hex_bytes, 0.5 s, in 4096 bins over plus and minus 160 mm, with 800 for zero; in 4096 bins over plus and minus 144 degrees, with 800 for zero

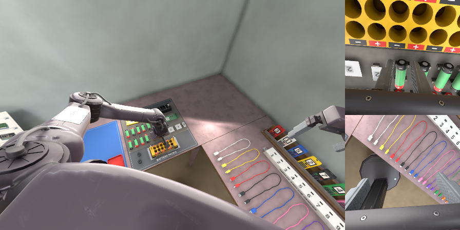R 429 353 156, 0 100 0, 94 0 -34, 110. L -89 776 369, -12 97 23, -91 -1 -41, 28. Base. Head 20 54. Camera 1609, 0 82 58, 100 0 0

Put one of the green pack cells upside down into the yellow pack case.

8048028028008008000008178028438077FE7FEBEC800800800800800
